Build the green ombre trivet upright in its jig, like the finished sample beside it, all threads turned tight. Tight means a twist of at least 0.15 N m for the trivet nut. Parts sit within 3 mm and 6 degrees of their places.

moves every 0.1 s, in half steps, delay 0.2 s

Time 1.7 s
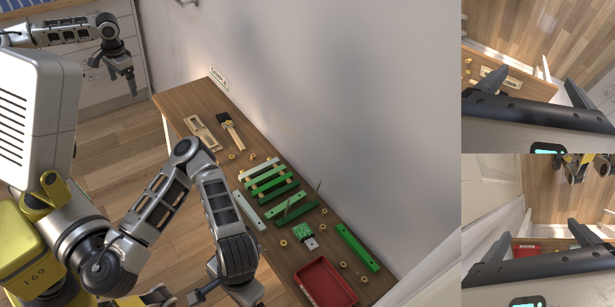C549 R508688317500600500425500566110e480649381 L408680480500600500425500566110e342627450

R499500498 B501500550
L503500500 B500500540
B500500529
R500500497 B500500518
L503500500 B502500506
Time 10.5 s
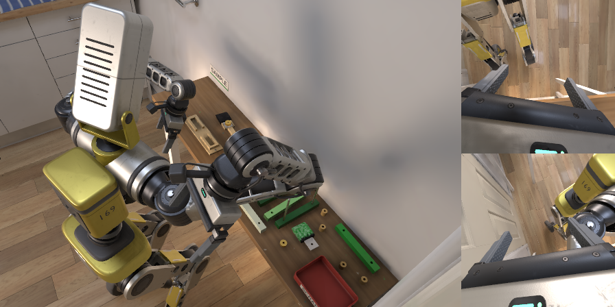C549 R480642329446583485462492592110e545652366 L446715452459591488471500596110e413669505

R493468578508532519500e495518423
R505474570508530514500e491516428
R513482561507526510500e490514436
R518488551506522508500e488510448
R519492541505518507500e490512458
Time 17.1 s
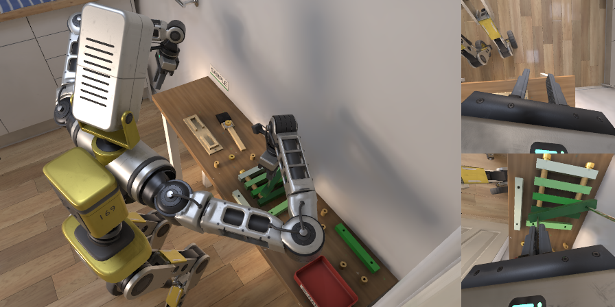C549 R532704411497600504552498586005e545661342 L436695502459591488472500596033e387641502

R430504602505450504500e505486616
R430506602505450507500e495490618
R430506602505450507500e486496617
R430508602503452505500e476502619
R430510602503452505500e466504616
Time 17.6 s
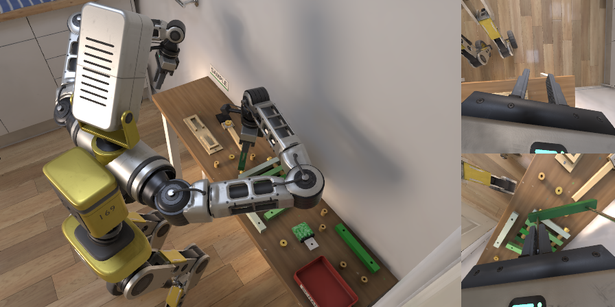C549 R513705438490599504508497600005e545658373 L436695502459591488472500596033e387641502

R430514602503450505500e457512613
R432518601502450506500e446516611
R437522595502452506500e439514601
R451528573502460506500
R468530549502472503500
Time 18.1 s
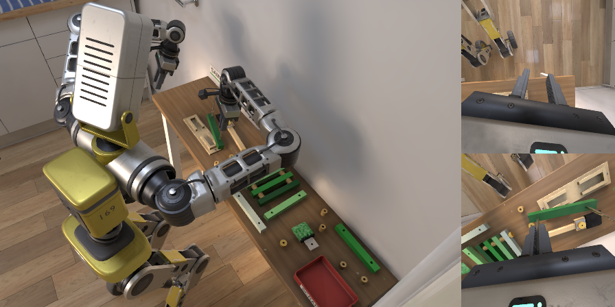C549 R495709465484599498463496593005e532660404 L436695502459591488472500596033e387641502

R486520525501486502500
hold
R503500500
hold
hold
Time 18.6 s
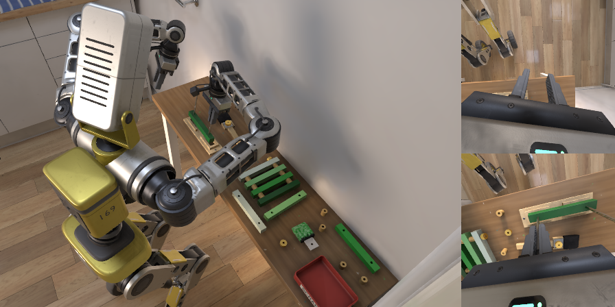C549 R488713474483598496447494585005e527663410 L436694502459591488472500596033e387641502

hold
R501508502
R502516503503500500500
R501518502
R503514500
R504508499
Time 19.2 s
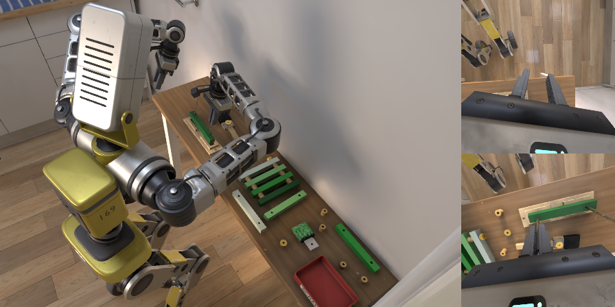C549 R489716475482598497448493585005e528665410 L436695502459591488472500596033e387641502

R508502497
R505502497502500496500
R498504497503500491500
R492506496506500484500
R488506496506500481500
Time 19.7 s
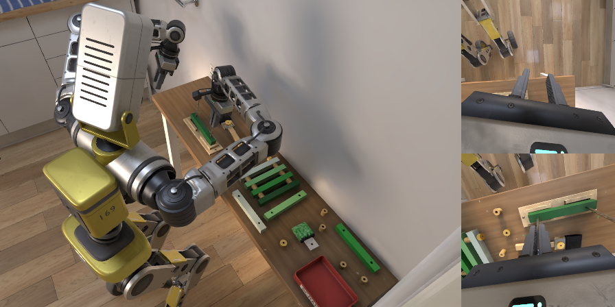C549 R490718474484599498448493585005e528665410 L436695502459591488472500596033e387641502

R486508498506500481500
R487510499503500483500
R491506501500500490500
R494502502
hold
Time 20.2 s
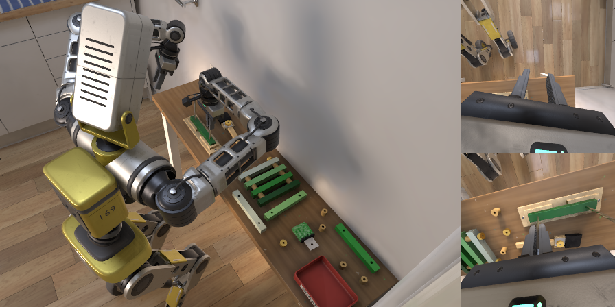C549 R487720473500600502447498585005e525662412 L436695502459591488472500596033e387641502

hold
hold
R500502500498500501519
hold
hold
hold
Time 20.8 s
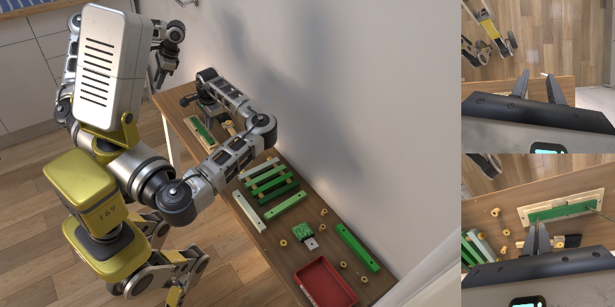C549 R486720474500600500447500585021e525662413 L436695502459591488472500596033e387641502

R506488505
R519464513
R536436516500508500510
R546412514500522503500
R548396498498536504500 L512502489
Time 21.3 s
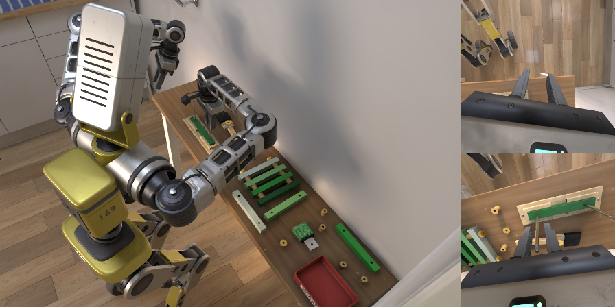C549 R489715475500600500447500585027e525659412 L436695502459591488472500596033e387641502

R542388476497548507500 L530506469
R541394457497554507500 L553510446
R545406442499556508500 L573514427e574488490
R552434427499556508500 L585516416e591486483
R563468412500556507500 L589518411e597492479
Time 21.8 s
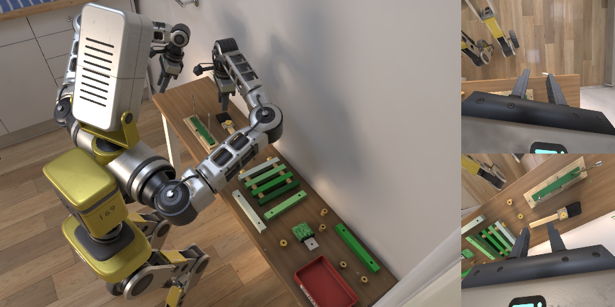C549 R499690472496600500479499598034e528649406 L442696496459591488472500596033e393640502

R572498404500556507500 L588520409e597500474
R573514402501558509500 L587522412e596504467
R573524405501558509500 L586530413e596510460
R573528405501556509500 L583538416e594520456
R573532405502554506500 L579552421e590532454
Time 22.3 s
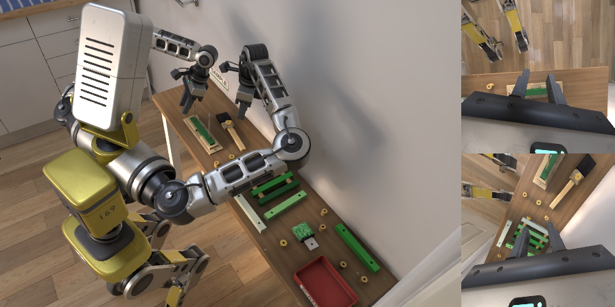C549 R518683446488599506536499593034e543649373 L468701471459591488472499596033e424639493

R571534406503556505500 L575564426e586542452
R572538408505556507500 L568580433e578550451
R572538408505556507500 L558592443
R572540408505556504500 L545590456
R572542408507556503500 L531576471
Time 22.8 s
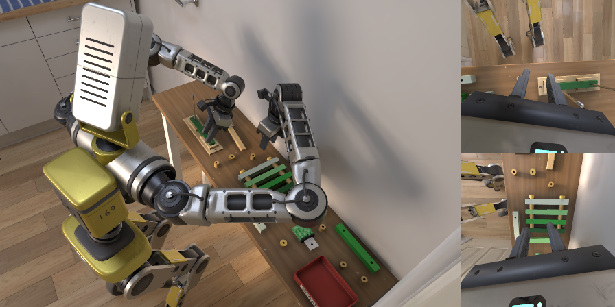C549 R537692421487598516577500564034e544659340 L487718451459590488472500596033e446651480

R574542410507556503500 L516552484
R574542410507556503500 L505524494
R574542410507556503500
R575544409507556500500
R575546409507556500500
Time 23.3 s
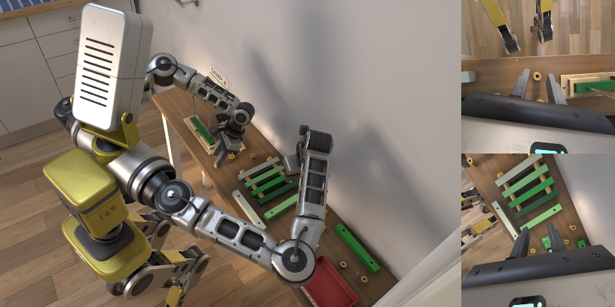C549 R556704397495596527599500517034e533669315 L493732445459591488472500596033e451659476

R575546409506556498500e452520448
R575546409506556498500e456520458 Le499492498
R574546407508556497500
R574546407508556497500
R574550407507556495500
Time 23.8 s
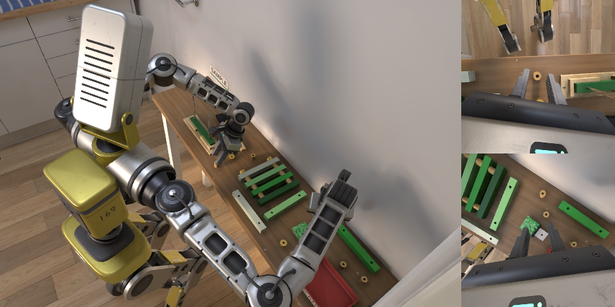C549 R576716373511594532594501466034e520673302 L493732445460591488472500596033e451658476

R575548409505556494500e481508487
R574548407505556494500e487510492
R566542417504550495500
R551532433502538496500
R532520458502524496500
